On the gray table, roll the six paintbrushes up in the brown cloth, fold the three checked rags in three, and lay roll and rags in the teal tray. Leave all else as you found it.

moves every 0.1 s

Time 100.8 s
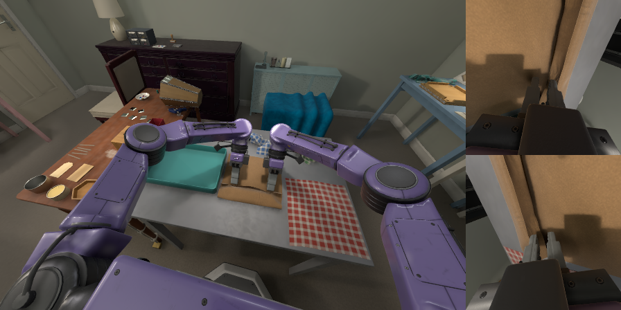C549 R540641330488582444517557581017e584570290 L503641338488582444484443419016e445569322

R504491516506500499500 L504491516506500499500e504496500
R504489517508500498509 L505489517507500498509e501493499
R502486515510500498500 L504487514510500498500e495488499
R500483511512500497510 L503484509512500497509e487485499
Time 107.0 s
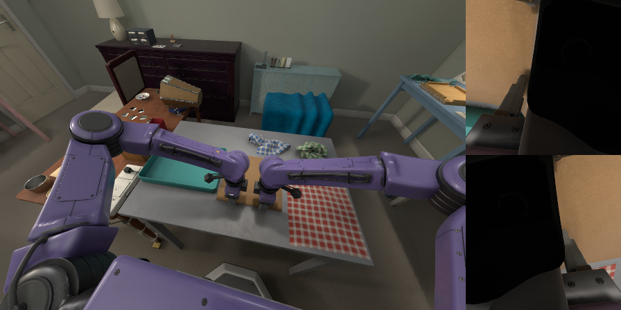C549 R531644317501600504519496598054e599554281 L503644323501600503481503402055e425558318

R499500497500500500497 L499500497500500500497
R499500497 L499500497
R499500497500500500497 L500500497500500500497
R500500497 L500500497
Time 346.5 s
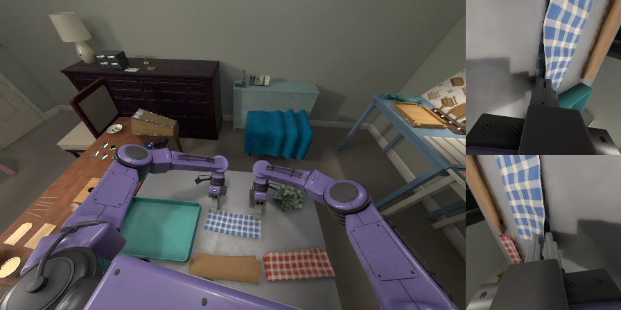C549 R529676313491574434510567573010e572589291 L480676319490574433489433427002e429586319

R501496508503500499500 L501496508503500499500
R502493514506500499504e503494501 L502493514506500499518
R503487520511500499500e510484502 L503487521511500498500e491488500
R503481523516500498504e516473502 L504480523515500498503e485482499
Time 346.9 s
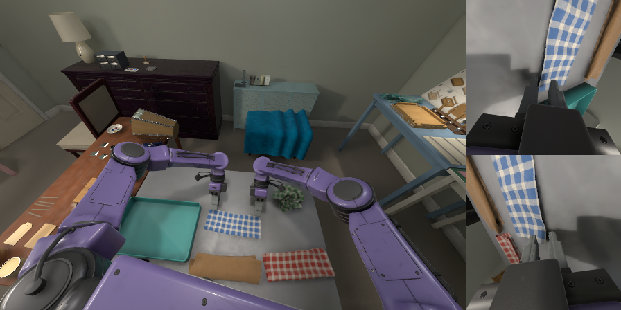C549 R529674318491580440511560579024e573586291 L481673325491580440488440421023e428584319

R503474520519500497500e521460501 L503474520519500497500
R503469515520500497505e525455498 L504469514520500497505
R506468509519500497500e526456495 L509468509520500497500
R511468507518500498504e527459492 L515468506518500497504
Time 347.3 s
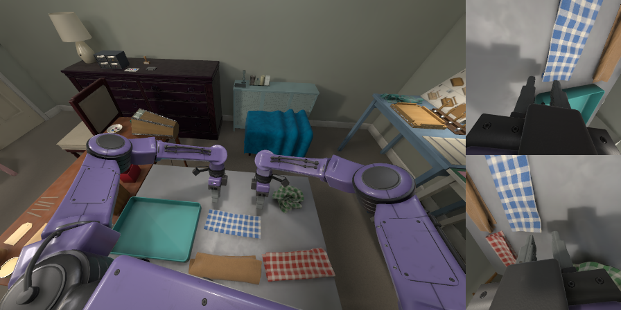C549 R531663323495592461513540591033e582572291 L483663330494592461487461409032e421575318

R517471505515500498500e528463488 L522471504515500498500
R521472504513500498505e527467486 L526473504513500498505
R522473503512500498500 L528474503512500498500
R523474503512500498505 L529474502512500498505
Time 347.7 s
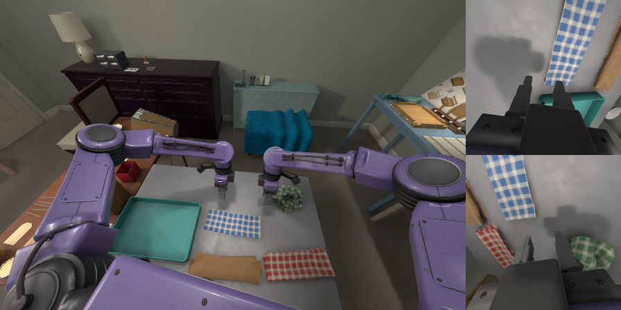C549 R538653324497597477514523596043e591560287 L492653331497597477486476404042e420567318

R523476502511500498500 L530475502511500498500
R525478501510500499506 L532478503510500499506
R527482501508500499500 L535482505509500499500
R529485501507500499506 L536485507508500499506
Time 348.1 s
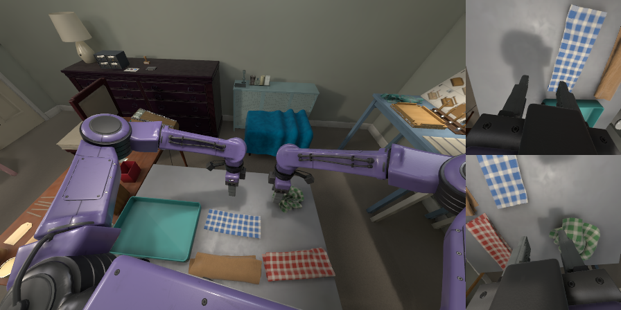C549 R546646325498599488514512598049e599551280 L502646332498599488486487402048e428561319

R529487500507500499500e523490481 L537487507507500499500e528495504
R528487500506500499503e523492480 L536488507506500499504
R526489499506500499500e520495482 L533489506506500499500
R522491500505500499500 L528491505505500499500
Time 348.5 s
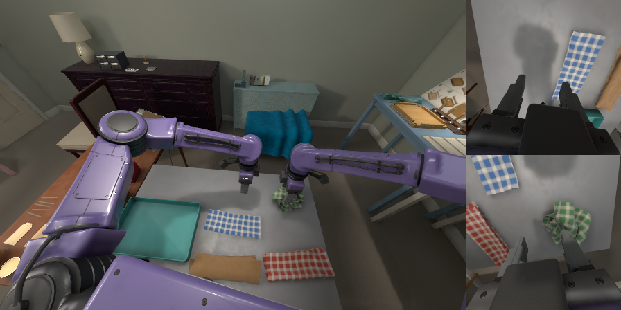C549 R555642325499600496514504599058e607548273 L514642335499600495486495401058e437559320

R517493500504500499500 L521492504504500499500
R512494500 L515494503503500499500
R507497500501500499500 L509496502
R503499500500500499503
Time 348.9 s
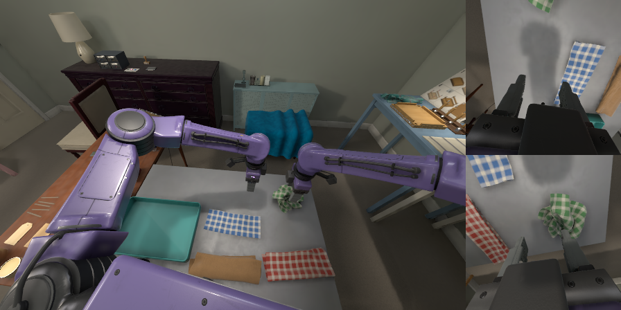C549 R561640325500600500514500599060e610547270 L520640336499600500486499401058e443558320

hold
R500500500500500500500
hold
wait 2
R503499498 L503502499502500499500
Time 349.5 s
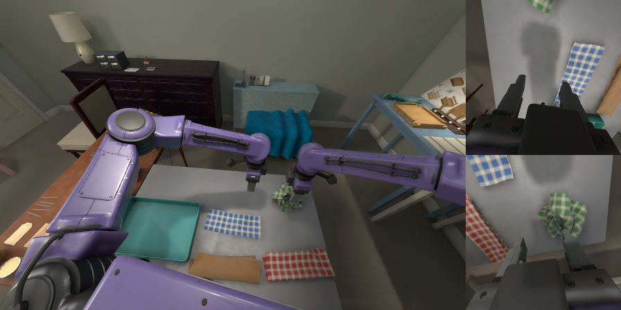C549 R561640325500600500514500599061e610547270 L521640336500600500486500401058e443558320

R507499497500501500497 L506505497504500499497
R512500495500503500500 L511508495508500499500
R516500493500504500500 L516510494511500498500
R521500491500505500500 L521513493514500498496
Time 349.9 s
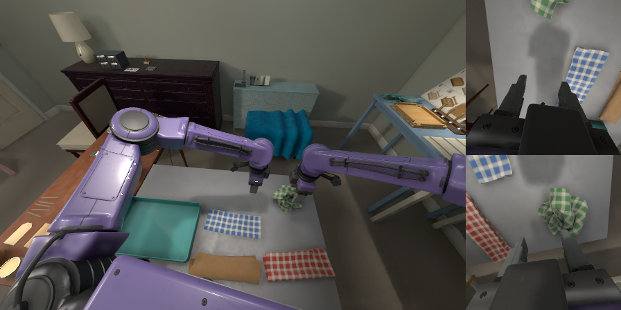C549 R564640324500600500517500599058e613546267 L524642335501600508486508401055e446557320

R525500490500505500497e517502481 L524515492516500498492e526499498
R528500489500505500500e518503479 L526516491517500497500e530500496
R528500488500505500500e518504478 L527517490518500497495e533501495
R528500488500506500500 L528516490518500497500
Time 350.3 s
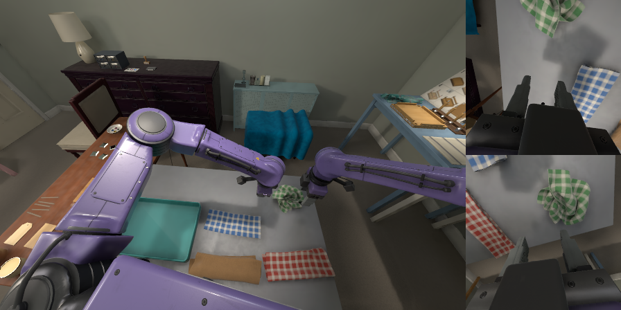C549 R573640320500600500523500597055e619547260 L533648332503596527486527405042e456557319

R528500488500506500497 L527516490518500497496
R528500488500506500500 L527515490518501497500
R528500488500505500500 L527516490518501497496
R527500489500505499500 L526517492518501497500e539512485
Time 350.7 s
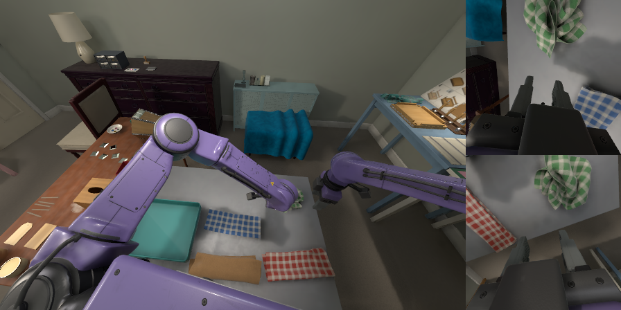C549 R583640316499600500530500595052e624548252 L542654329506588548487548413034e471558315

R525501489500506499500 L525519494516500497500e536518485
R519502490500506500500 L521522501512500497500e526527490
R513504491500505500500 L516525508508500498500e514535496
R508505493500504500500 L511528513505500499500e507536499
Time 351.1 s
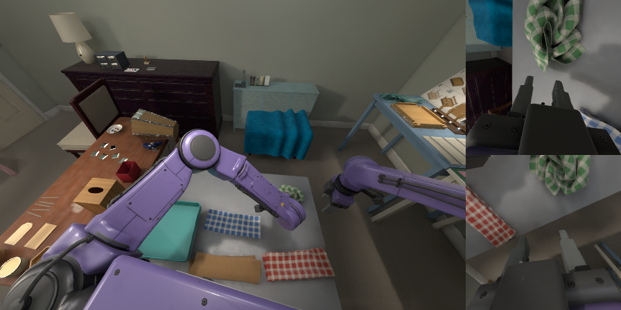C549 R591641313499600501536499593052e627550246 L550661329509579561489562422034e480567311

R506506494499503499500 L508529516e502534499
R504504495 L505526516502500500500e502529498
R502502497500502500500 L504522514e501523498
R501501498500501500500 L502516511e499518499
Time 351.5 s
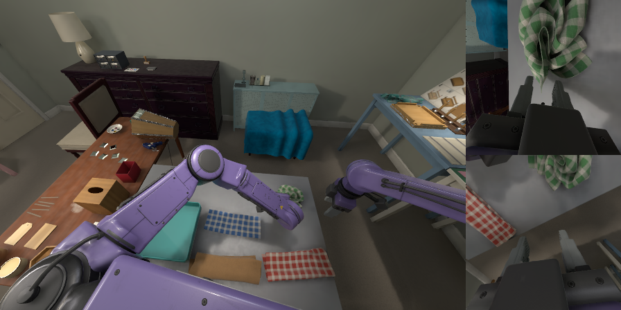C549 R592642311500600500539500592052e628551244 L553670334509577563489564424034e482577310

L501511509e498515500
L500506506e496510501
hold
hold
